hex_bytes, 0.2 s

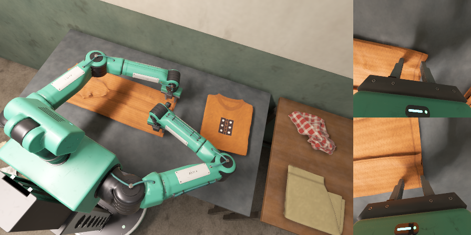R -3 1150 464, 0 100 1, 95 0 -32, 44. L 60 1151 659, 0 100 1, 95 0 -32, 44. Base. Camera 1175, 7 90 42, 100 -8 0

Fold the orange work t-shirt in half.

80080181E8008008009AB8018028218008008009A3800800800
